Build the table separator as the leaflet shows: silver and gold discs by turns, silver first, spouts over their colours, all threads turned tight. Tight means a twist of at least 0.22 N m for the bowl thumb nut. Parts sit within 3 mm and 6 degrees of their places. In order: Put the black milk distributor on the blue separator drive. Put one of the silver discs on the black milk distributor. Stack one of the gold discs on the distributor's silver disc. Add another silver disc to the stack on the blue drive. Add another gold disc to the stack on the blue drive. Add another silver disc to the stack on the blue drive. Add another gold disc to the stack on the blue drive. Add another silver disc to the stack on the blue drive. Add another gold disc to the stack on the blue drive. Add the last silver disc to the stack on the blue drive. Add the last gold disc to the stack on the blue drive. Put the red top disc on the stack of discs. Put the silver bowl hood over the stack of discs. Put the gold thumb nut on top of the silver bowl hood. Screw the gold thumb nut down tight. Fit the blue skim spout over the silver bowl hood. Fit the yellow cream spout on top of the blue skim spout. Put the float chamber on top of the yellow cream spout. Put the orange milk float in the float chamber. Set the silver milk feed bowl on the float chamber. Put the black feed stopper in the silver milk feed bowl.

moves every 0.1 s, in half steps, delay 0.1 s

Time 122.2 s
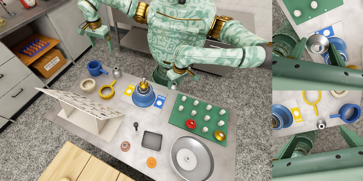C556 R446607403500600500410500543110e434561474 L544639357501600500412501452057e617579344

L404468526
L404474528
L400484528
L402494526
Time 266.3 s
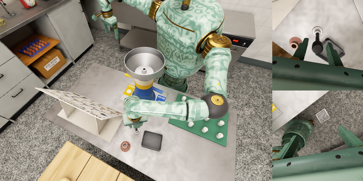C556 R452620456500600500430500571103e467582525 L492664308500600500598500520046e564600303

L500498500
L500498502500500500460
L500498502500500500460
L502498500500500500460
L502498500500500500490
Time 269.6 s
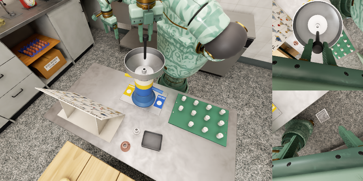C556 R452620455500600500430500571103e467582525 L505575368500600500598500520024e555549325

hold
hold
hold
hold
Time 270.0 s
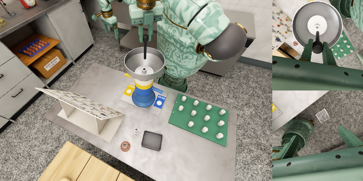C556 R452620456500600500430500571103e467582525 L505575369500600500598500520024e555549324

L502500500
hold
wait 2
L500524502
L498550504
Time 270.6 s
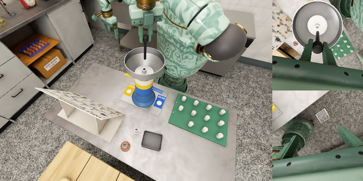C556 R452620456500600500430500571103e467582525 L505576369500600500598500520024e555549324

L498562502
L500562500
L502550500
L502532500
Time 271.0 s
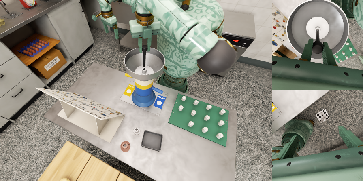C556 R452620456500600500430500571103e467582525 L505588369500600500598500520024e552558320

L502522500
L500520500
L500524500
L502526500
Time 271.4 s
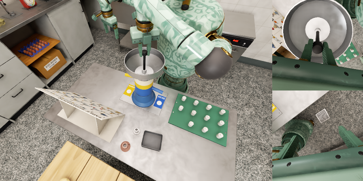C556 R452620456500600500430500571103e467582525 L505595369500600500598500520024e551562318

L502516500
hold
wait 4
L502498502
hold
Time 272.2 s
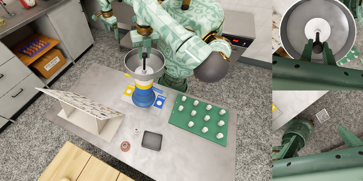C556 R452620456500600500430500571103e467582525 L505598369500600500598500520024e551564317

hold
L502498500
hold
L502498500500500500522
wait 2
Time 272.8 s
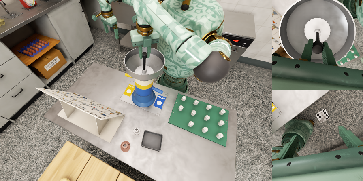C556 R452620456500600500430500571103e467582525 L505598369500600500598500520024e551564317

hold
L500482500
L502452500
L516438486
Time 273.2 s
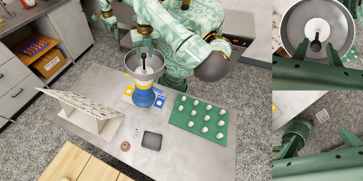C556 R452620456500600500430500571103e467582525 L505596369500600500598500520046e551563317

L539446461
L560464439
L571482428
L574494427498500500500
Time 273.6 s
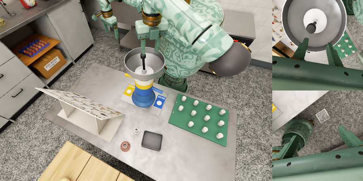C556 R452620456500600500430500571103e467582525 L512585361500600501598500520046e561557315

L574498425
L567496432
L560496441
L541498459
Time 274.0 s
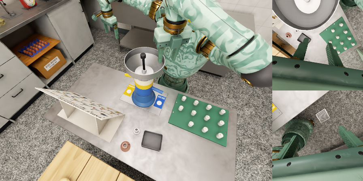C556 R452620456500600500430500571103e467582525 L527584346499600500598501520046e582560308

L518500482
hold
hold
hold
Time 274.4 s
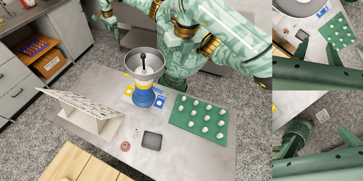C556 R452620456500600500430500571103e467582525 L533584340500600500598500520046e588561306

L479500524500498500512
L451500550500496500500
L433500570500496500500
L426498579500494500500
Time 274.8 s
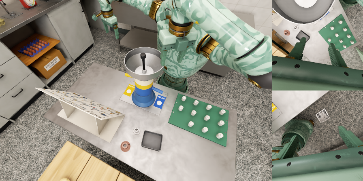C556 R452619455500600500430500571103e467582525 L528584345500600500598500522058e581559308

L426498579502494500500
L428502580502494500500
L439512565
L456522547500496502500
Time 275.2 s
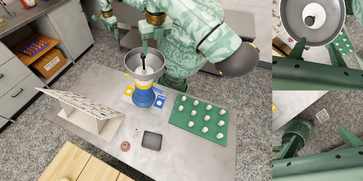C556 R452620456500600500430500571103e467582525 L513584360501600500597499525058e560556316

L479516524
L495504507
hold
hold
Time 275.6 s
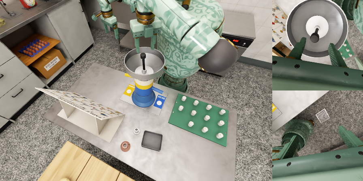C556 R452620456500600500430500571103e467582525 L505587369500600499596500528058e552557320

L498524500
L498548500
L498550500
L500536500
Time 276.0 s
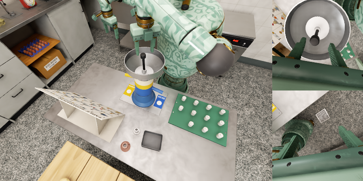C556 R452620456500600500430500571103e467582525 L505593369500600500596500528058e551561318

L502518500
L502506500
hold
hold
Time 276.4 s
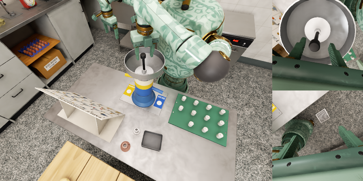C556 R452620456500600500430500571103e467582525 L505598369500600500596500528058e551564317

L502498500500500500471
hold
hold
hold
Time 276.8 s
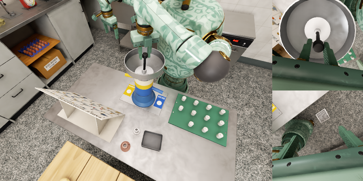C556 R452620456500600500430500571103e467582525 L505598369500600500596500528029e551564317

hold
hold
hold
hold
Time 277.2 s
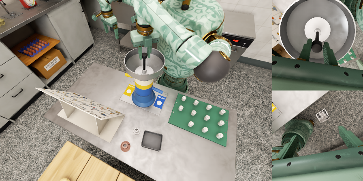C556 R452620456500600500430500571103e467582525 L505598369500600500596500528029e551564317

L500500500500500500496
hold
hold
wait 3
L502500500500500500534
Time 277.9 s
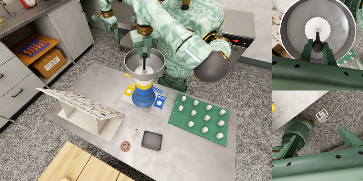C556 R452620456500600500430500571103e467582525 L505598369500600500596500528026e551564317

hold
hold
hold
L500486502
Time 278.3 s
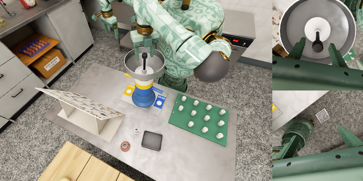C556 R452620456500600500430500571103e467582525 L505598369500600500596500528060e551564317

L500464502
L502452500
L502448500
L502460500
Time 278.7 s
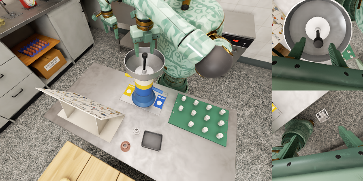C556 R452620456500600500430500571103e467582525 L505592369500600500596500528060e552560319

hold
L502496500
hold
hold
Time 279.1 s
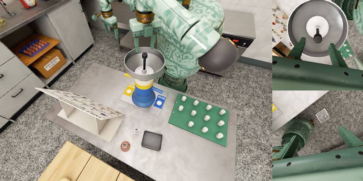C556 R452620456500600500430500571103e467582525 L505586369500600500596500528060e552556320

L523496477
L548494452
L567490432
L574490427
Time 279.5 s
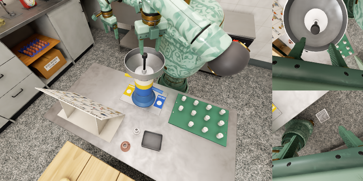C556 R452620456500600500430500571103e467582525 L511586362500600500596500528060e558557316

L576488423
L574488425
L567490434
L555492446
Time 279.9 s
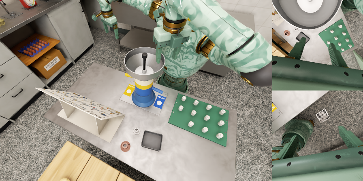C556 R452620456500600500430500571103e467582525 L527583345500600500596500528060e579559308

L530496470
L509498491
hold
hold
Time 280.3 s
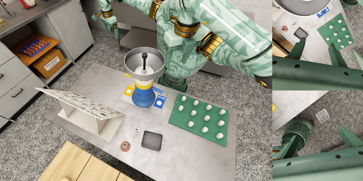C556 R452620456500600500430500571103e467582525 L533583340500600500596500528060e589560307

hold
hold
hold
hold
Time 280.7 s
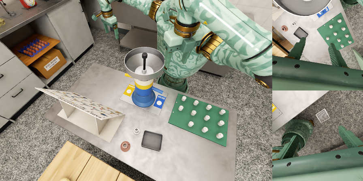C556 R452620456500600500430500571103e467582525 L533583340500600500596500528060e589560307

hold
hold
hold
hold
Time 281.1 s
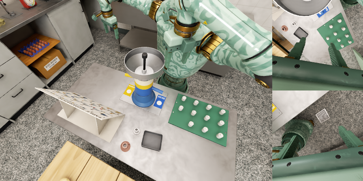C556 R452620456500600500430500571103e467582525 L533583340500600500596500528060e589560307

hold
hold
hold
hold
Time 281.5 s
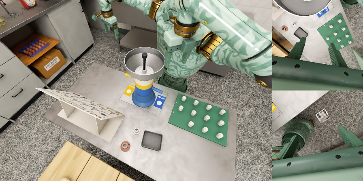C556 R452620456500600500430500571103e467582525 L533583340500600500596500528060e589560307

done
